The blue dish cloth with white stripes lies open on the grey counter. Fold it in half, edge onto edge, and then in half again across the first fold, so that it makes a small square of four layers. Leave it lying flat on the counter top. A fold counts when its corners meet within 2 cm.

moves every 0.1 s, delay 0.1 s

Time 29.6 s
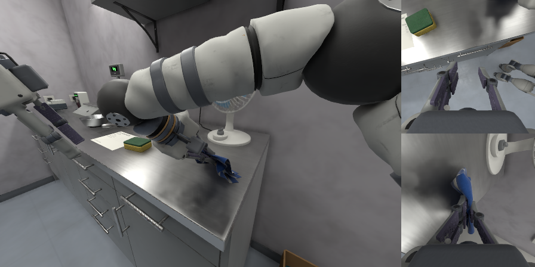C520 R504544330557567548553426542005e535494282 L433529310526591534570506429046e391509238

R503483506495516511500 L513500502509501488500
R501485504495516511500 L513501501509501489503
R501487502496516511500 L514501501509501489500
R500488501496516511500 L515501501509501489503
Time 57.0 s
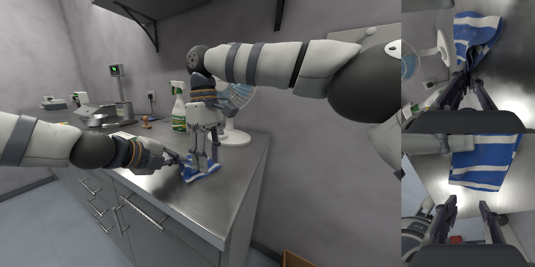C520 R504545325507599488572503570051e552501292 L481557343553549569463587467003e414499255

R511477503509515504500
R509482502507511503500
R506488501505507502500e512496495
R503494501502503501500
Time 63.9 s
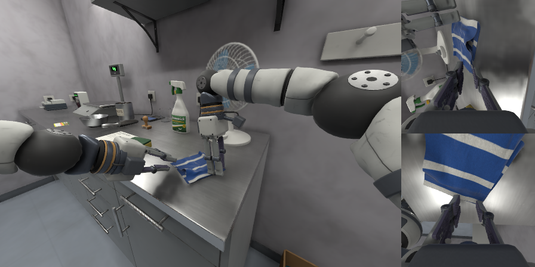C520 R512556334513598482556507583034e552508296 L473553333553551568463586465020e408495245

R500499500
hold
Le500501501
Le494506501
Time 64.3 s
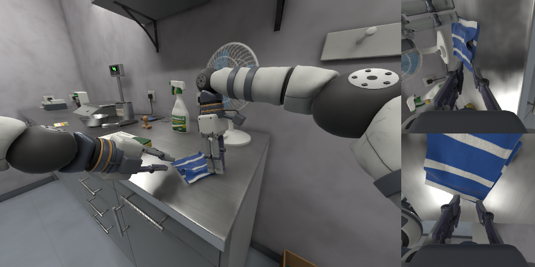C520 R512555334513598482556507583034e551508296 L472553332553552568462585464020e409492243

Le486513503
Le478523505
Le474530506
Le475533507
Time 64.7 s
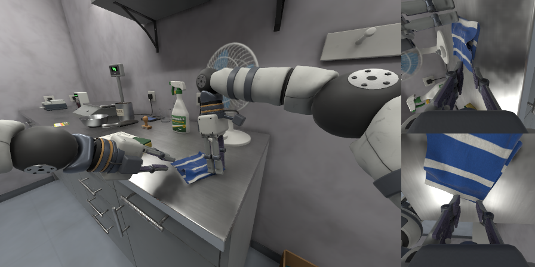C520 R512555334513598482556507583034e551508296 L473553333552552568462585464020e405497244

L500500500e478533507
Le481533507
Le484533507
R501492498501500500506 L497492498498500502509e488525504
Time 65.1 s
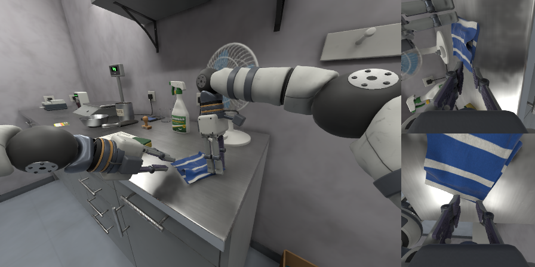C520 R512556334513598482556507583034e551508296 L473553332552552568462585464020e396509247

R502477494502501500500 L492478493494500505500e495506498
R505462488503503500519 L491464489490500508521e504487495
R507456481504504500500 L493457489487500510500e514476499
R509457477505504500523 L497455493486500511533
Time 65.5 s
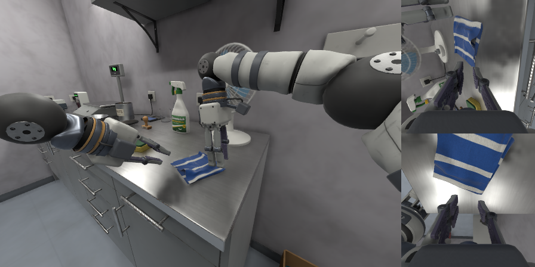C520 R514546331513598485558505581052e553504294 L470544330548562563456579456023e393513246

R510460475505504500500 L499457496486500511500
R510468477504504500508 L500465498488500509507
R507478483503503500500 L501474500490500507500
R504487490 L501484501494500505500
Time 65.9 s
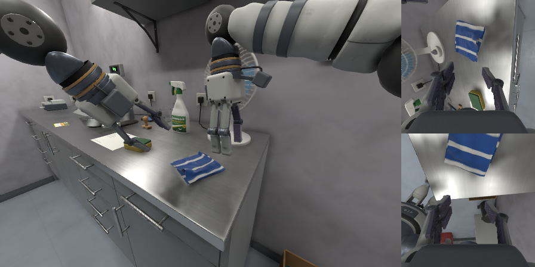C520 R517532323512599491562500579072e559494286 L469530328540576551447565445060e403503249

L501492501497500503500
hold
R500500499
L500500501
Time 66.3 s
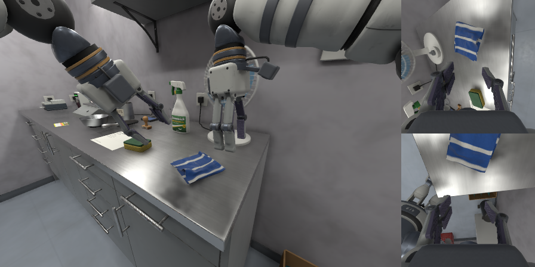C520 R518529320512599492563499578072e561492284 L469526328537581546444559441060e408500251

hold
R499501501500500500496 L499500500
R495504503 L495500494
R489509506499501500484 L490498488
R478517511497501500500 L486497482
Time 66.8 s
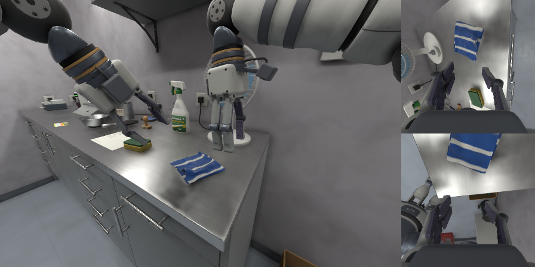C520 R517530321512599492563499578072e560492284 L468526327536581547444559442060e407500251

R468524515496501500471 L484497480e482507488
R462529519496500500500 L483497479e481511490
R460530519496501500494 L483498480e482513492
R464531518497501500500 L487498484e487509493
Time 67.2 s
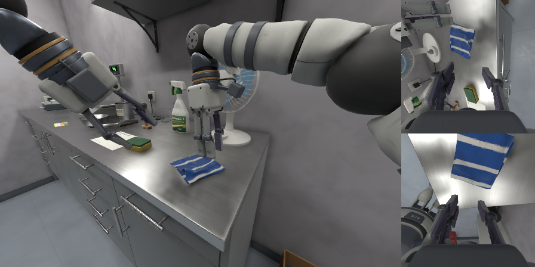C520 R505539327512598486564503577039e548498289 L462524319536580547445559442060e400502245

R470531517497501500500 L492499490
R480530514 L497499495
R488527510499500501500
R494522506
